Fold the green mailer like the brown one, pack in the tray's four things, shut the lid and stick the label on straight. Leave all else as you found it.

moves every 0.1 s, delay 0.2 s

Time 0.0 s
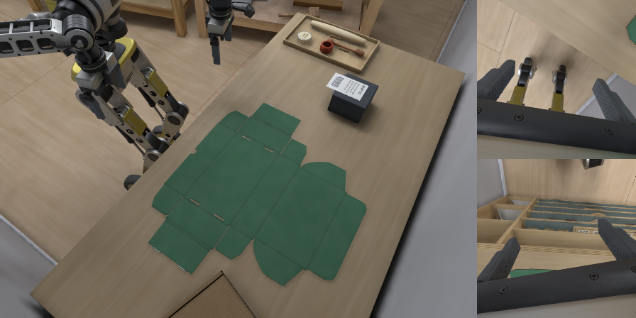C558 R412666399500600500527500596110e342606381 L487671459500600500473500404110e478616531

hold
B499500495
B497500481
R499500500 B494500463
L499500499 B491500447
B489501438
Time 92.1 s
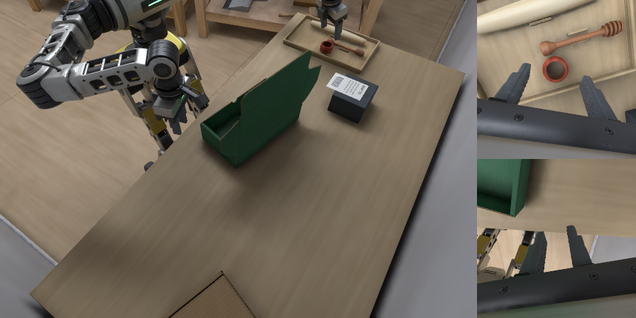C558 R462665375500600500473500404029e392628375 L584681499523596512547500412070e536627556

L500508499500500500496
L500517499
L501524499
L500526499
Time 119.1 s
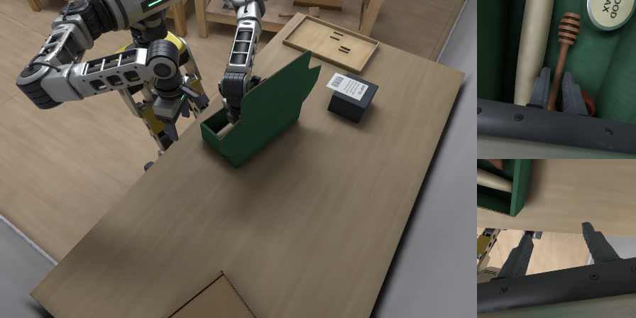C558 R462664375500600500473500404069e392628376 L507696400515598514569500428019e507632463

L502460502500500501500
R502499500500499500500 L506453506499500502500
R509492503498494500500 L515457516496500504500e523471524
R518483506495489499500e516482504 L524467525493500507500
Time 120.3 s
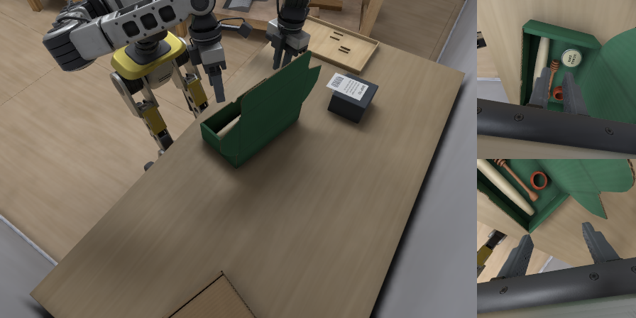C558 R490639385513596477530474408069e413609385 L532659426489599489569500428019e535615501

R543472505492477498500 L543483495493500508500
R542483497494481500500 L540486485494500506500
R535495489498488501500 L532489481496500505500
R525505485501495502500 L524492485497500504500
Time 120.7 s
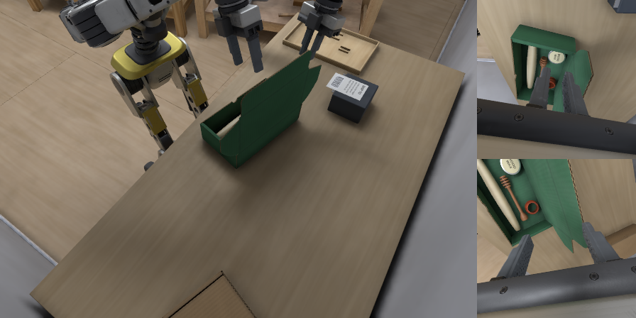C558 R508626389526592471558461429069e426603396 L550651429476594477569500427019e537618507

R513508487 L513496490498500502500
hold
hold
hold
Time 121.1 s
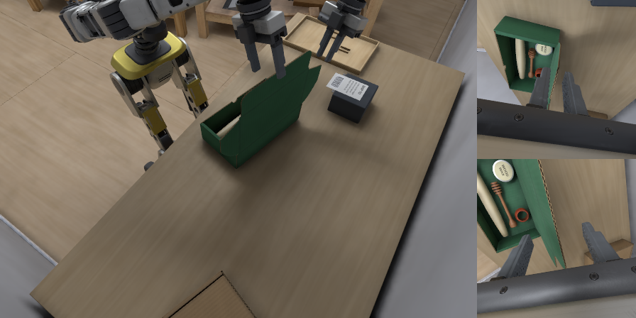C558 R518627384525593473565463433069e437604405 L559648423471592473569501427019e532618493

L501500500
hold
R500502500501500501486 L499502499500500499511
R500509500503500502500 L498507498
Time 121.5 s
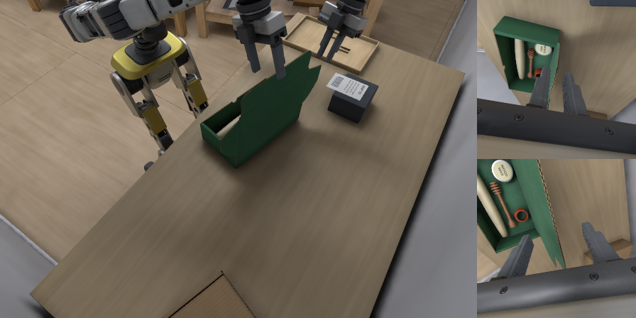C558 R517627384526593473564463433069e437604404 L559648423471592473569500427019e531618492

R500518500505500504500 L496514496
R499524500506500506500 L495520494
R499525501506500507500 L494521494
R499522501506500505500 L495519495
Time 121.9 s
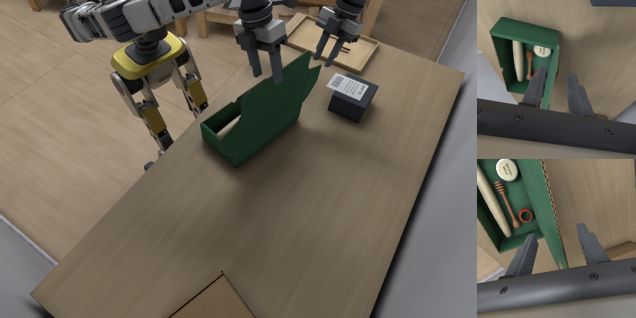C558 R517632384522595478566469431055e438606404 L557652422472592473569500427030e532619494

R499517501505500504500 L496513496
R499509500 L497507498
L499502499
hold
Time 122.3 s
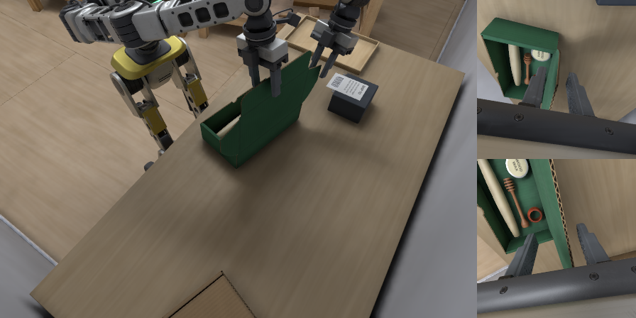C558 R517640385515598485568479430055e442610405 L556659420472592473569500427030e534623495

hold
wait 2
R500499500
hold
hold
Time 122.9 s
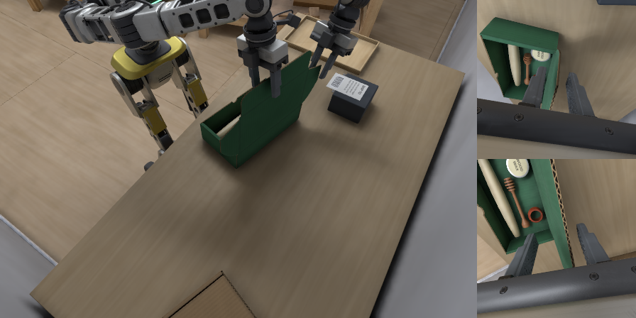C558 R517640385515598485568479430055e442611405 L555659420472592473569500427030e534623495

R500500500500500500460 L500500500500499500470
R500500500500500500460
R500500500500500500462
hold
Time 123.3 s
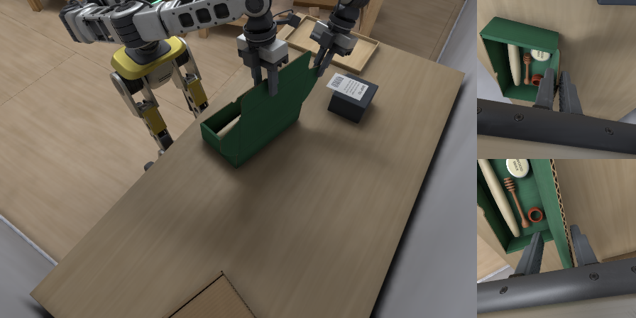C558 R517640385515598485568479430023e442611406 L555659420472592473569500428002e534623495

hold
R500501500497500497500
R499502501493501493500
R498503502488501489500
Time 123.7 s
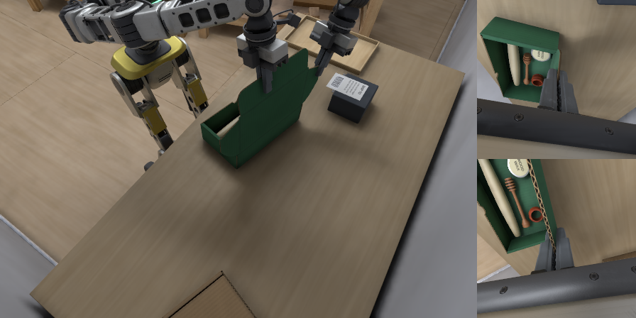C558 R517640385515598485568479429002e442611406 L555659420473592473569499428002e534623496

R497504502484500486500
R497505502481500484500
R497506502480500482500
R497506502478500481500
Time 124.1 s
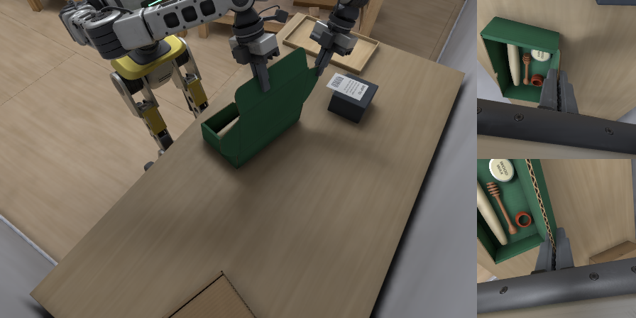C558 R516641386531589467561455435002e432610395 L556659420473592472569499428002e535623496

R497507502478500480500
R497507501478500480500
R498507501478500481500
R498508500479500481500
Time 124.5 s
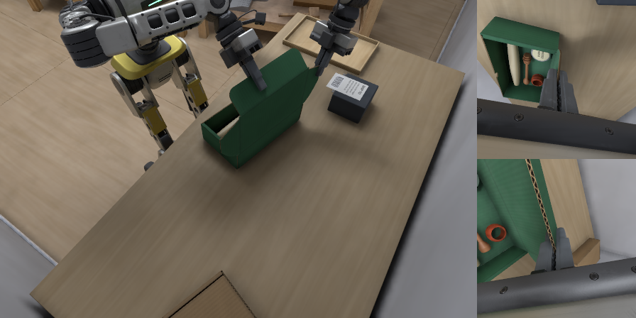C558 R515642387552566446545425452002e420610388 L556659420473592472569499428002e535623496

R498508500479501481500
R499507499480501482500
R500507501484500485500e513499507
R500507501487500488500e521468526
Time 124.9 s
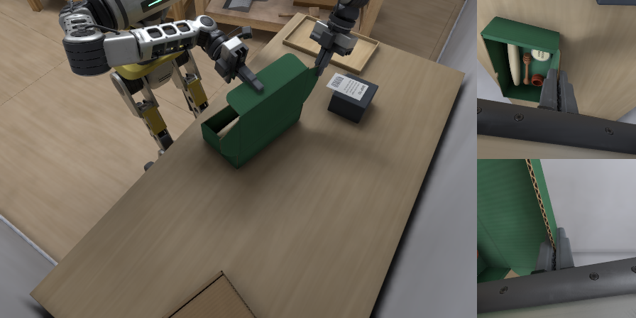C558 R514644388567522430515403484002e419614386 L556659420473592472569499428002e535623496

R500506500488500489500e529454542
R500506499489501491500e531464544
R500504499491501492500e527481536
R500503499e516492521
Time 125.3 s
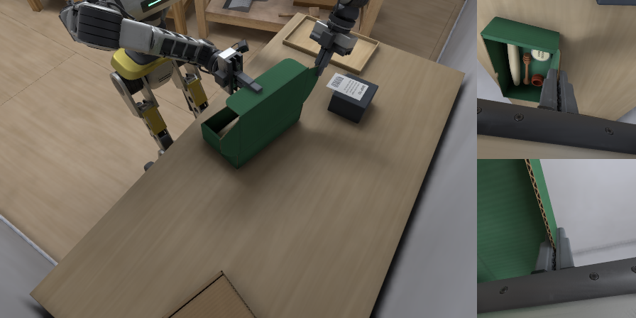C558 R514646388569494428496400504002e427605395 L555659420473592472569499428002e535623496

hold
R500502499500500500500
hold
hold
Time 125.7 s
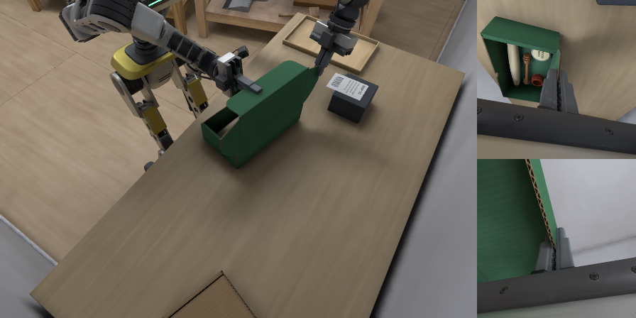C558 R514646388568486428490401510002e434600405 L556659420473592472569499428002e535623496

R500501499504501504538
R500499498509501509500
R501496498514500513500
R500494499518500516500
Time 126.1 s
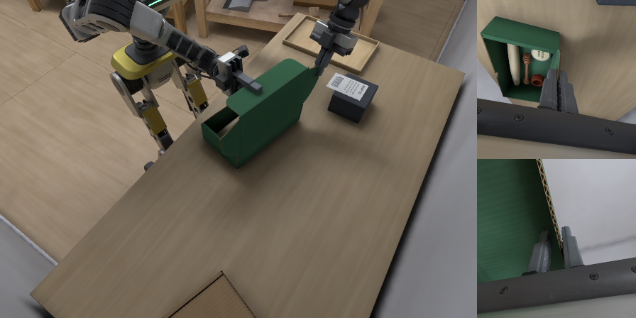C558 R514647388568492428494400506032e434599405 L556659420473592473569499428002e535623496

R498493501520500518500
R494490506519500518500e472476504
R482482517517499515500e468473508
R469477524515499512500
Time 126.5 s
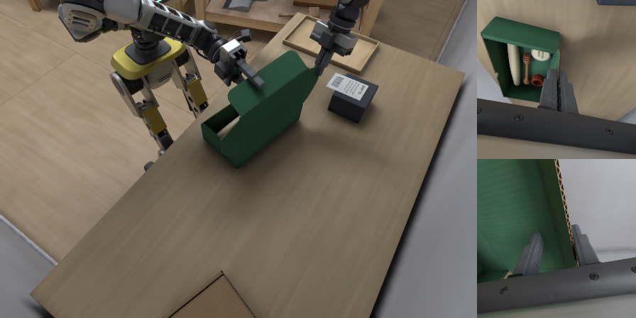C558 R513644388566527430518404480040e423591403 L556659420473592473569499428002e534623496

R458485509517499511500
R453497487521498510500
R451505472524498508500 L499500501499500499500
R453507468524498507500 L497500502497500497500
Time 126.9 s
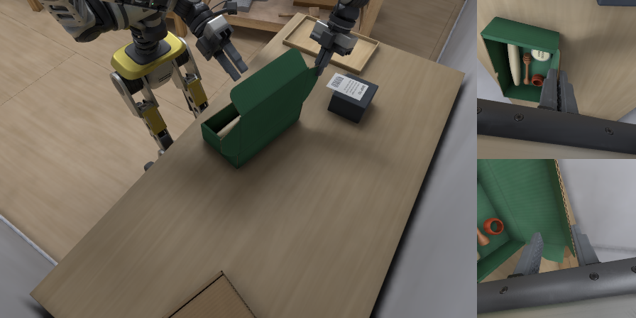C558 R502637394561551439534414462040e406582404 L555659420472592473569500428002e534623496

R458509468524496508500 L496500504496500496500
R464510467524495509500 L496500504496500496500
R479513466524494510500 L497500503496500497500
R497515468523492511500 L497500503496501497500
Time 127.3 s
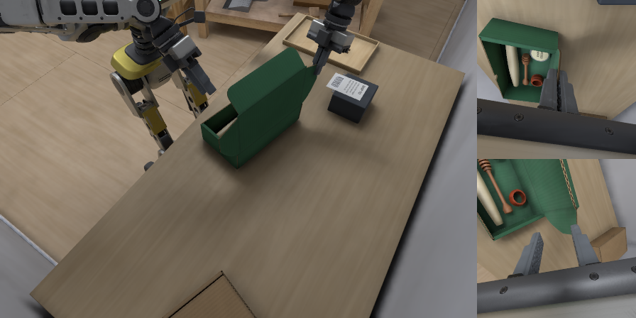C558 R481640380555577468546440435040e381592391 L554659421476592469570494428002e537623501

R512516471521491511500
R519515475519491510500
R521518479516492507500
R521524486512494505500 L500500500499500500500
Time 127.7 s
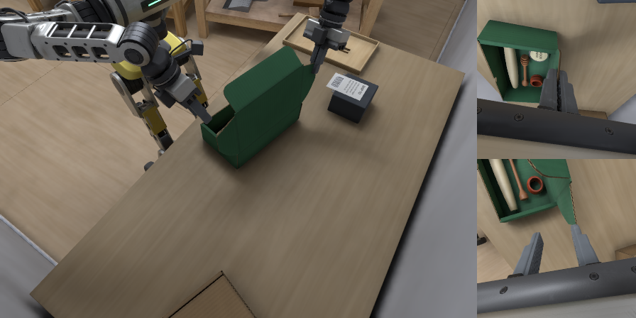C558 R481646366544590501561472426040e384603384 L553659422480592465569488428002e539624507

R519528493507496503500e534514499
R514525499
R508518502500500500500
R503509501
